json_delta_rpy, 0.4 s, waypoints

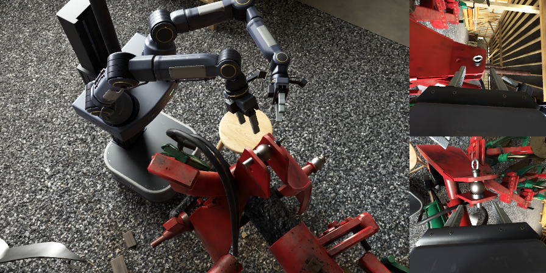R 611 -82 1253, 46 -18 -87, 80 -34 50, 67. L 663 72 1136, 47 -88 0, 0 0 100, 56. Camera 830 -646 2349, -26 37 -89, 85 53 -2

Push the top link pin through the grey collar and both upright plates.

{"right": {"position": {"x": 0.1, "y": 0.0, "z": -0.2}}, "left": {"position": {"x": -7.8, "y": 14.2, "z": -0.3}, "rotation": {"roll": 0.0, "pitch": 0.0, "yaw": -0.2}}}
